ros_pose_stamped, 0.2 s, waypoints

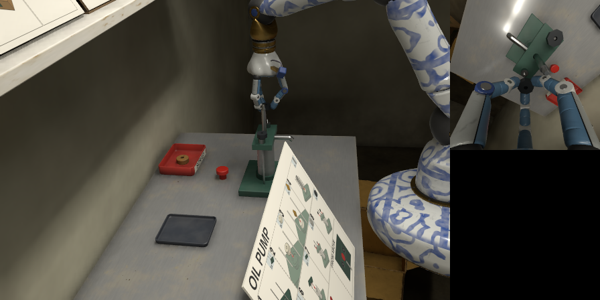R 526 -72 216, 1 1 -100, 96 29 1, 21, tips 0 -18 146, 17 10 146, -15 9 146. Base. Camera 116 1060 721, 38 -80 -47, -92 -40 -8
pose: {position: {x: 0.5263, y: -0.0722, z: 0.2156}, orientation: {x: 0.596, y: 0.803, z: 0.004, w: 0.001}}
gripper: {position: 0.0209}
thumb: {thumb_x: 0.0000, thumb_y: -0.0181, thumb_z: 0.1458}
index: {index_x: 0.0173, index_y: 0.0099, index_z: 0.1460}
middle: {middle_x: -0.0151, middle_y: 0.0087, middle_z: 0.1459}
base: {forward: 0.0000, left: 0.0000, turn_left: 0.000}

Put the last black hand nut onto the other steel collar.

pose: {position: {x: 0.5253, y: -0.0736, z: 0.2113}, orientation: {x: 0.596, y: 0.803, z: 0.004, w: 0.001}}
gripper: {position: 0.0065}
thumb: {thumb_x: 0.0000, thumb_y: -0.0085, thumb_z: 0.1418}
index: {index_x: 0.0026, index_y: 0.0018, index_z: 0.1382}
middle: {middle_x: -0.0013, middle_y: 0.0025, middle_z: 0.1389}
base: {forward: 0.0001, left: 0.0000, turn_left: 0.000}
